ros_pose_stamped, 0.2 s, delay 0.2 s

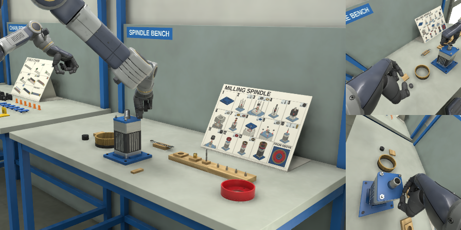R 544 -33 1009, -1 -1 -100, 56 83 -1, 0, tips 18 36 107, 19 58 109, 7 43 74, -10 40 66, -21 39 59. L 463 352 1152, -8 -33 -94, -97 25 -1, 8, tips 18 -30 106, 18 -64 108, 6 -44 74, -10 -40 66, -21 -39 59. Base. Camera -478 -1222 1382, 70 68 -22, 70 -71 1
right_pose: {position: {x: 0.5436, y: -0.0325, z: 1.0089}, orientation: {x: -0.294, y: -0.956, z: 0.006, w: 0.002}}
right_gripper: {position: 0.0000}
right_thumb: {thumb_x: 0.0179, thumb_y: 0.0359, thumb_z: 0.1068}
right_index: {index_x: 0.0186, index_y: 0.0584, index_z: 0.1086}
right_middle: {middle_x: 0.0065, middle_y: 0.0433, middle_z: 0.0743}
right_ring: {ring_x: -0.0097, ring_y: 0.0399, ring_z: 0.0657}
right_little: {little_x: -0.0210, little_y: 0.0392, little_z: 0.0593}
left_pose: {position: {x: 0.4629, y: 0.3517, z: 1.1521}, orientation: {x: 0.601, y: -0.780, z: 0.107, w: 0.133}}
left_gripper: {position: 0.0085}
left_thumb: {thumb_x: 0.0176, thumb_y: -0.0303, thumb_z: 0.1064}
left_index: {index_x: 0.0178, index_y: -0.0641, index_z: 0.1082}
left_middle: {middle_x: 0.0060, middle_y: -0.0436, middle_z: 0.0741}
left_ring: {ring_x: -0.0099, ring_y: -0.0399, ring_z: 0.0660}
left_little: {little_x: -0.0210, little_y: -0.0390, little_z: 0.0594}
base: {forward: 0.0000, left: 0.0000, turn_left: 0.000}

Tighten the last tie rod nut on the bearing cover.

right_pose: {position: {x: 0.5448, y: -0.0308, z: 1.0094}, orientation: {x: -0.063, y: -0.998, z: 0.001, w: 0.001}}
right_thumb: {thumb_x: 0.0189, thumb_y: 0.0424, thumb_z: 0.1015}
right_index: {index_x: 0.0204, index_y: 0.0481, index_z: 0.1020}
right_middle: {middle_x: 0.0065, middle_y: 0.0433, middle_z: 0.0714}
right_ring: {ring_x: -0.0097, ring_y: 0.0399, ring_z: 0.0629}
right_little: {little_x: -0.0210, little_y: 0.0392, little_z: 0.0574}
left_pose: {position: {x: 0.4630, y: 0.3524, z: 1.1519}, orientation: {x: 0.601, y: -0.780, z: 0.107, w: 0.134}}
left_gripper: {position: 0.0086}
left_thumb: {thumb_x: 0.0177, thumb_y: -0.0306, thumb_z: 0.1068}
left_index: {index_x: 0.0173, index_y: -0.0642, index_z: 0.1081}
left_middle: {middle_x: 0.0058, middle_y: -0.0439, middle_z: 0.0740}
left_ring: {ring_x: -0.0102, ring_y: -0.0403, ring_z: 0.0654}
left_little: {little_x: -0.0212, little_y: -0.0388, little_z: 0.0594}
